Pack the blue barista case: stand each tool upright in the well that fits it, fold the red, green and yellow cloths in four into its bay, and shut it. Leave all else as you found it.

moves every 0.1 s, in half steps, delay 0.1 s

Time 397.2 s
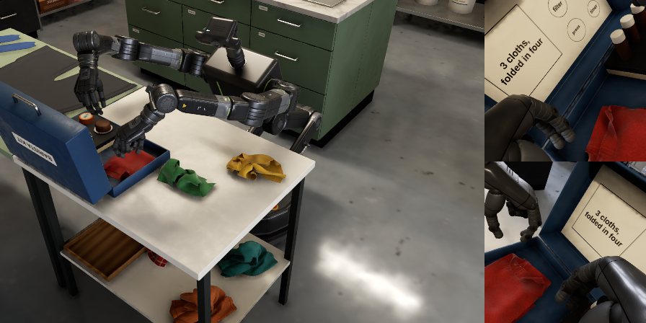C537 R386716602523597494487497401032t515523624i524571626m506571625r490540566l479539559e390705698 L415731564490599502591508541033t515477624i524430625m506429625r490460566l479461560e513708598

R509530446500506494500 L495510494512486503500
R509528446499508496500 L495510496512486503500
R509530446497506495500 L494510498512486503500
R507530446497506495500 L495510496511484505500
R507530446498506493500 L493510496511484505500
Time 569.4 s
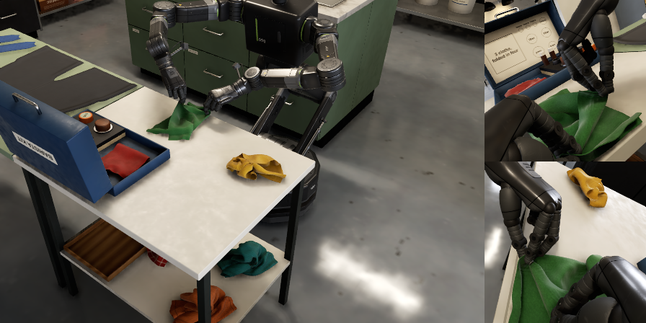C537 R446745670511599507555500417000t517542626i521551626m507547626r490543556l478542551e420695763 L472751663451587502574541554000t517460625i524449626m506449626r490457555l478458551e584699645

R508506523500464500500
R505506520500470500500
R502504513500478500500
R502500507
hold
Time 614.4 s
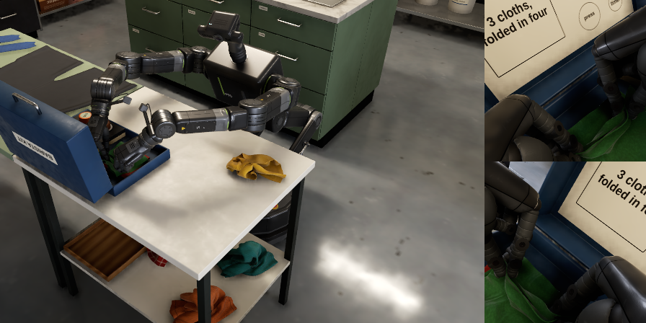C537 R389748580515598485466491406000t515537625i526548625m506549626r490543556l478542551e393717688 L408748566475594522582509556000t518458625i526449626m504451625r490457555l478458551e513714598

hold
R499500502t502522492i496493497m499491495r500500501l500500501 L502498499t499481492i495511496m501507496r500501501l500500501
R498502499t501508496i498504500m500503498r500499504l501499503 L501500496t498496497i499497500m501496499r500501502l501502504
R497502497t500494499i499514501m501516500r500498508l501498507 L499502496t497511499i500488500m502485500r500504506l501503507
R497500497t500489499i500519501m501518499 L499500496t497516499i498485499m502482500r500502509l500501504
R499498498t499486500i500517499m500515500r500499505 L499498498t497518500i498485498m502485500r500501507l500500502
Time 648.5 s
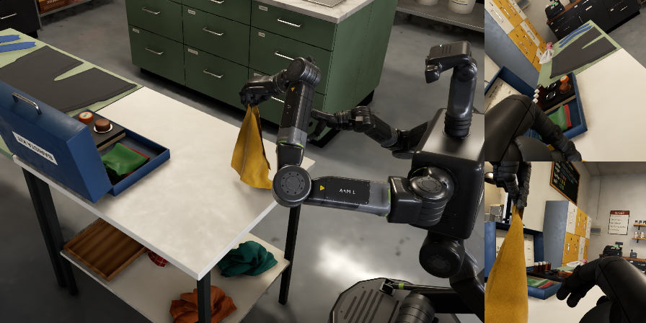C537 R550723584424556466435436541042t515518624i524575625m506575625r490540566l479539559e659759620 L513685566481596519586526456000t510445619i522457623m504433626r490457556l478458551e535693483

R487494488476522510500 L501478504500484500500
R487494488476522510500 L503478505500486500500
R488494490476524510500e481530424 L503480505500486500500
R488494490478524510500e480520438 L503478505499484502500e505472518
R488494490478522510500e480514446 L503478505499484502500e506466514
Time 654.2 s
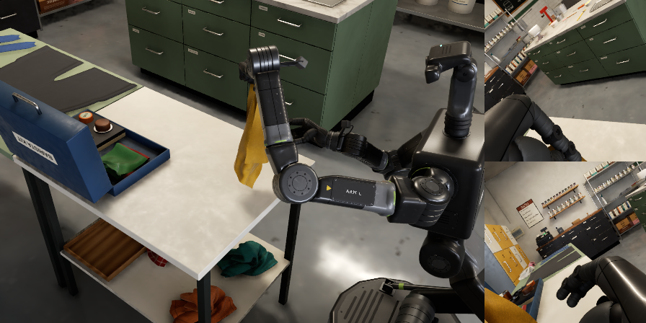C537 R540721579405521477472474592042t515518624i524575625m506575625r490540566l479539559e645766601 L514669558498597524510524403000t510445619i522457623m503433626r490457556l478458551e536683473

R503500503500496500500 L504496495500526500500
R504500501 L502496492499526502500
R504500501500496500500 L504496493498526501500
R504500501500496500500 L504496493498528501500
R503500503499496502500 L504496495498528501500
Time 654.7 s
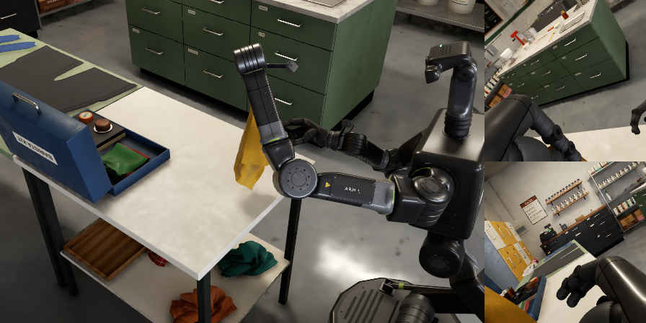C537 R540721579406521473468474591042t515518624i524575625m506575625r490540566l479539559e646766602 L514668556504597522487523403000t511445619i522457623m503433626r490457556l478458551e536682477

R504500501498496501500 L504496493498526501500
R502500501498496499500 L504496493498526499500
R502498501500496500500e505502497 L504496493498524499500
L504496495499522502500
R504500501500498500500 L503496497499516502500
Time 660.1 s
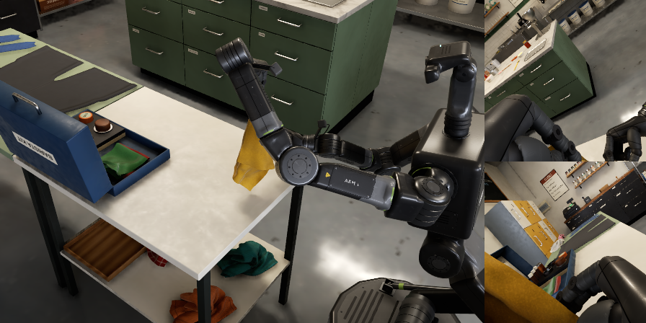C537 R520724570413516453451483586006t515533625i524554626m506554626r490540566l478539560e636762599 L515668553509598519461521410000t511445619i522457623m503433626r490457556l478458551e537678484

Rt500507499
Rt500506500i500495499m500495500
Rt500507500
hold
Rt500508497i498496499m499495497
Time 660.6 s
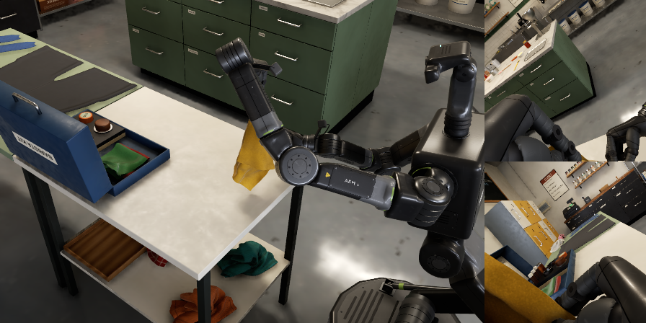C537 R520724570413516453451483586000t515539626i525550626m507550627r490540566l478539560e636762599 L515668553509598519461521410000t511445619i522457623m503433626r490457556l478458551e537678484

Rt501517493i497492497m499490494r500501498l501500498
Rt502524490i496488495m498487492r500500497
Rt503527489i496489495m498487492r500500497l501500497
Rr500500497
Rm497487493r500500497l501500498
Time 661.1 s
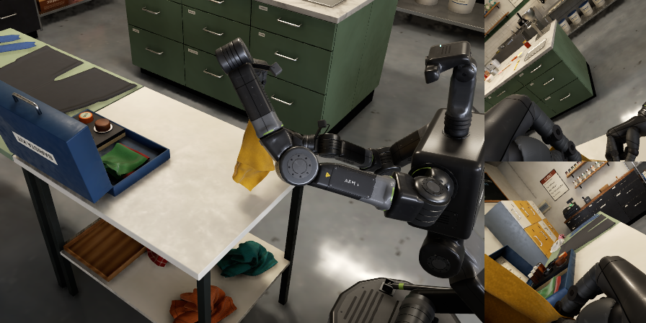C537 R520724570413516453451483586000t515539625i523547625m507549626r490540563l479539557e635762599 L515668553509598519461521410000t511445619i522457623m503433626r490457556l478458551e537678484

Rr500500497l500500498
Rr500500497l500500498
Rl500500498
R503498503r500501497l500501498
R511494505503500497500l500501498 L509498498e498494493
R520488510506498493500l500501498 L511498497500502500500e501502490
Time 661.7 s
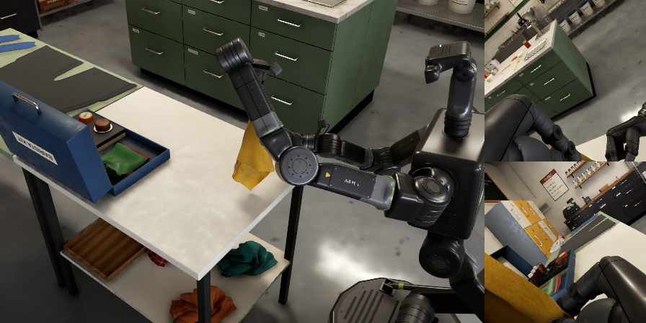C537 R520724570413515453451483586000t515540625i523549625m507549626r490540558l479540553e636762599 L515668553509598519461521410000t511445619i522457623m503433626r490457556l478458551e537678484

R533480516511498491500r499501499 L519496493502502501500
R542478521516498488500l500501499 L523498492502502499500
R546474522518496487500r500501499e507470562 L523500492
R546472522517496486500r500502499e505464562 L523500492502500499500
R544472521517496486500 L524500490502502499500
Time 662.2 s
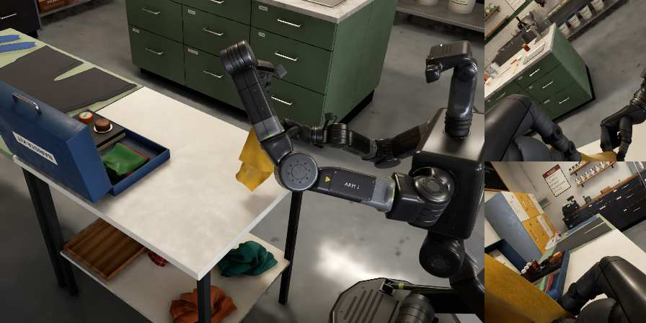C537 R528721574416528454448478583000t515540625i523549625m507549626r490542556l478541551e637757610 L518668552509597520460522411000t511445619i522457623m503433626r490457556l478458551e536680481

R545472517517496484500 L524500490502502499500
R543472517519496485500 L524502490502502499500
R543472517518496487500 L524504490
R541472516517496486500 L524504490503500497500
R542472514517496484500 L524502490
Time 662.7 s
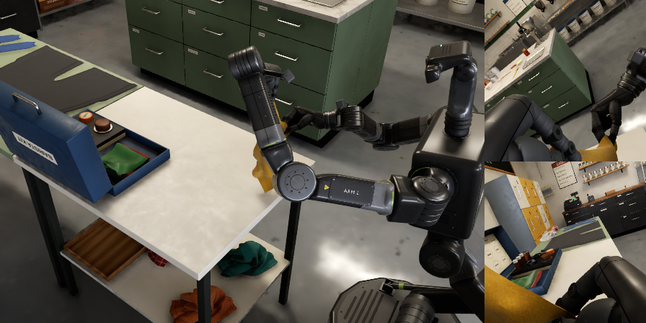C537 R539715579422545457442473577000t515540625i523549625m507549626r490543556l478542551e639748622 L524669549511597522459525412000t511445619i522457623m503433626r490457556l478458551e535685477

R540472512517496484500 L523504492502502499500
R540472512518496487500 L522506490502502499500
R538472511518496487500 L524508490502502499500
R538472511517498484500e494450529 L524508490502502499500
R539472509517498484500e492448527 L524506490502502499500
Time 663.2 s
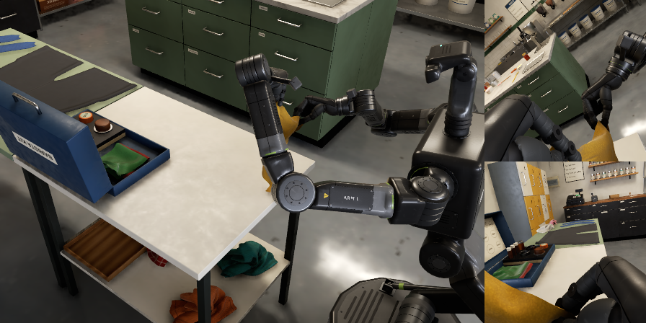C537 R549709582430561463436469571000t515540625i523549625m507549626r490543556l478542551e638738630 L529671547512596524459527413000t511445619i522457623m503433626r490457556l478458551e535689472

R539474509517496484500 L522508490502500499500
R537476509517496486500 L524510490502502499500
R536474506517496486500 L524512490502502499500
R534474506518496487500 L523512492502502499500
R536474506519496485500 L522512490502500499500
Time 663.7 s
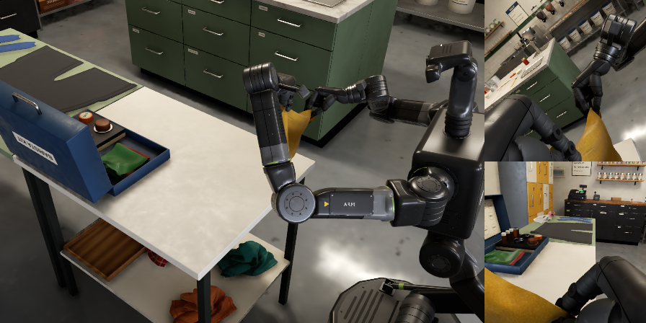C537 R558704585439574472430468564000t515540625i523549625m507549626r490543556l478542551e636726636 L535674545514595527458530414000t511445619i522457623m503433626r490457556l478458551e535694468

R536476504517496484500 L522512490502500499500e503516476
R534476504517496484500e495442517 L524514490502502499500e503516476
R535476502517496486500e502430521 L524516490502502499500
R534476504517498486500e508424521 L522514490502502499500
R530478503517498484500e510426517 L519516493502502499500
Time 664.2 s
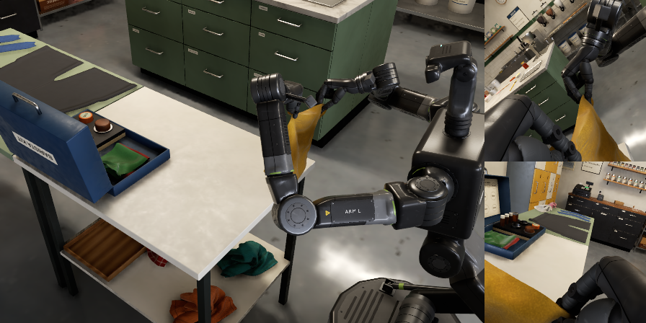C537 R567698587451585483424468557000t515540625i523549625m507549626r490543556l478542551e635712640 L540678542515595529458532415000t511445619i522457623m503433626r490457556l478458551e536698462

R526478505519496485500e513428514 L518516495502500499500
R521480508517496484500e515432513 L513520500502500499500
R516480511517496486500e518436511 L506520502502502499500
R513478512517496486500e515436504 L503520503502502499500
R512478510517496486500e514440502 L505522504502502499500
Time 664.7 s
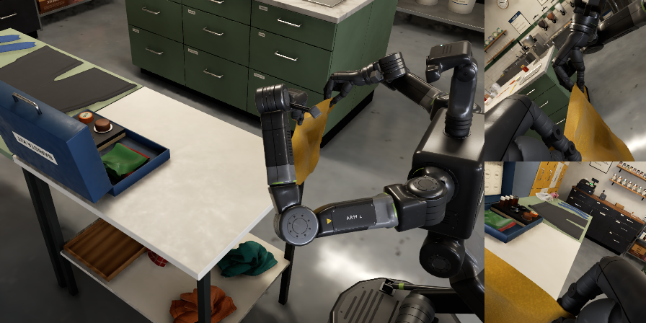C537 R573694589463593495419470550000t515540625i523549625m507549626r490543556l478542551e638694643 L543683541516594531457535417000t511445619i522457623m503433626r490457556l478458551e537703459

R512478508517498486500e511440497 L505520504504500499500
R511482505517496486500e513444498 L505522504
R509484505514496487500e513452498 L504520501502500499500
R507488504511498491500e507464496 L504514501
Re505480497 L504506501
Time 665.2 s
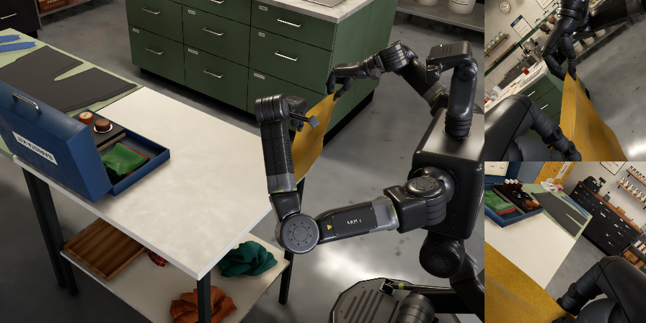C537 R576690591474596508414473543000t515540625i523549625m507549626r490543556l478542551e641679643 L544689542518593533457537418000t511445619i522457623m503433626r490457556l478458551e538708457

R504496501502500499500
L502498501
hold
hold
hold
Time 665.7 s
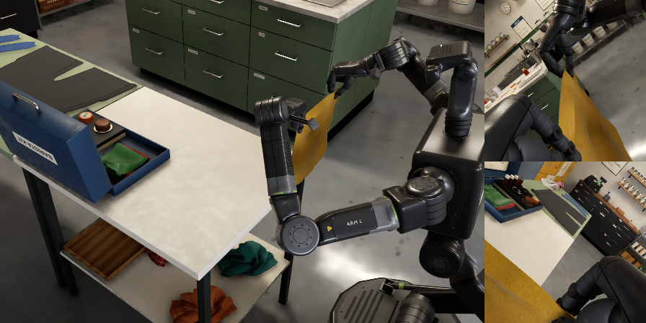C537 R577689592476597511413474542000t515540625i523549625m507549626r490543556l478542551e642677643 L544690543518593533457538418000t511445619i522457623m503433626r490457556l478458551e538708456

hold
hold
hold
hold
hold
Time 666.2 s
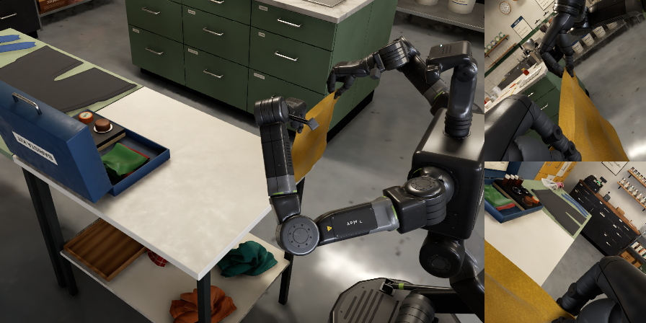C537 R577689592476597511413474542000t515540625i523549625m507549626r490543556l478542551e642677643 L544690543518593533457538418000t511445619i522457623m503433626r490457556l478458551e538708456

hold
hold
hold
hold
R502498501
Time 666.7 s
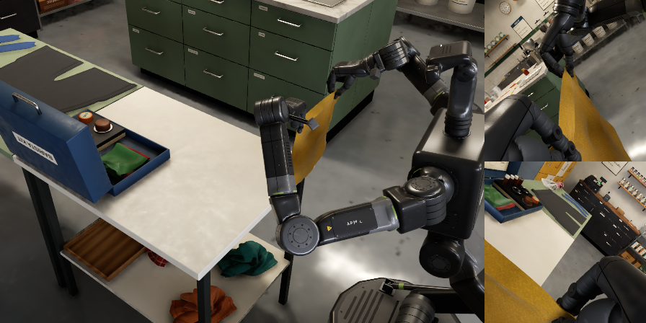C537 R577689592476597511413474542000t515540625i523549625m507549626r490543556l478542551e642677643 L544690543518593533457538418000t511445619i522457623m503433626r490457556l478458551e538708456

hold
hold
R491498508e508492500 L492496506502498501500
R479496517e514486502 L479496517501494502500
R464492529502500499500e512490503 L465494527501490502500
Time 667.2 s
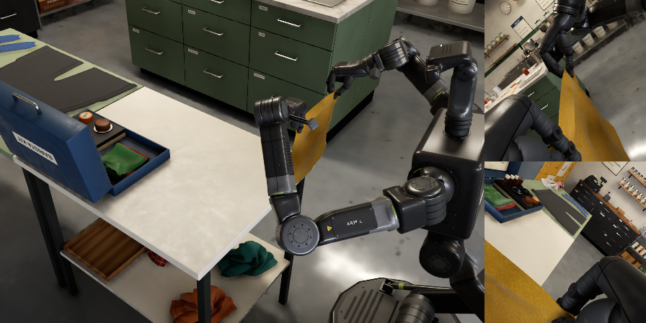C537 R576689592476597511413474542000t515540625i523549625m507549626r490543556l478542551e642676643 L543690543518593534458538418000t511445619i522457623m503433626r490457556l478458551e538708456

R454492537e500500500 L456494537501486502500
R447490541 L451490540505484506500
R447494541502500501500 L451494540505484506500
R447492541504500499500 L450492537505484506500
R447490539 L451490538503486503500
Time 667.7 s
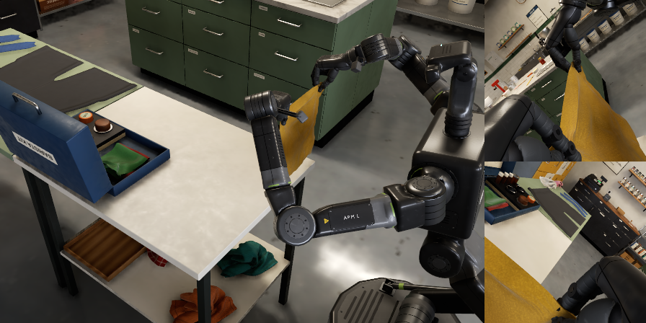C537 R564688601478597512413475542000t515540625i523549625m507549626r490543556l478542551e642676643 L531689552511592537466539414000t510445619i522457623m503432626r490457556l478458551e536706463

R447490539 L451492538503484503500
R447492541502500501500 L451492540503484505500
R449494539 L451492538505486506500
R451494538502500501500 L452494536505490506500
R455496535 L455498533503494505500
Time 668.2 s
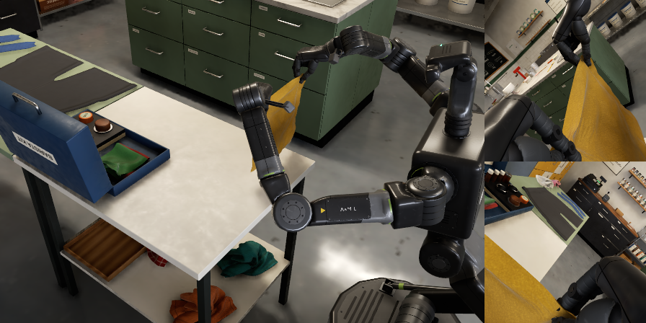C537 R549686611479597514412475541000t515540625i523549625m507549626r490543556l478542551e638677641 L518687562503591541476540412000t510445619i522457623m503432626r490457556l478458551e535703471

R455498533 L458500531503496505500
R458500531 L459500532505498506500
R459500532 L459498532505500506500
R460498530 L460500530505500506500
R460500530 L460500530502500507500
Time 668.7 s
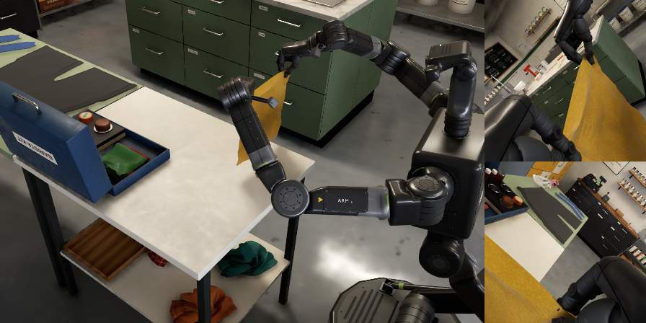C537 R537686620479597514412475541000t515540625i523549625m507549626r490543556l478542551e632678638 L506688571499590544477542412000t510445619i522457623m504432626r490457556l478458551e535700481

R460500530 L460500530502500507500
R463502529 L463502527503500505500
R472506523 L473508521
R481512515 L482512513
R486514511 L485512510
